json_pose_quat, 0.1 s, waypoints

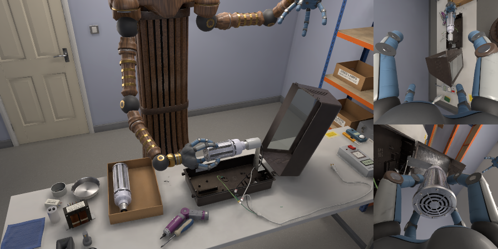R 726 56 238, -1 100 0, 37 0 93, 85, tips 0 -54 179, 50 1 178, 0 51 178, -54 1 178. L 523 597 807, 51 -51 -69, -78 -61 -13, 195, tips 0 110 179, 110 0 179, 0 -110 179, -110 0 179. Camera 1811 -452 1197, -79 26 -55, 31 95 1
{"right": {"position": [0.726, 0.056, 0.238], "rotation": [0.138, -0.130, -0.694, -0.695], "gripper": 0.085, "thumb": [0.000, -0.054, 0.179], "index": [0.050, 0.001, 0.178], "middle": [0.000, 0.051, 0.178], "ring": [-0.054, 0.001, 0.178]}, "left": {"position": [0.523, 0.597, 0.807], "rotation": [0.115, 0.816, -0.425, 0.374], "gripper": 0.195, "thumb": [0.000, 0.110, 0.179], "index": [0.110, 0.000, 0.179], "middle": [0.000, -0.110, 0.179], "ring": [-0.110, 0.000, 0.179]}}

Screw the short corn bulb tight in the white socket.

{"right": {"position": [0.724, 0.057, 0.236], "rotation": [0.336, -0.329, -0.625, -0.623], "gripper": 0.070, "thumb": [0.000, -0.043, 0.176], "index": [0.037, -0.001, 0.174], "middle": [0.000, 0.037, 0.174], "ring": [-0.038, -0.001, 0.173]}, "left": {"position": [0.522, 0.596, 0.807]}}
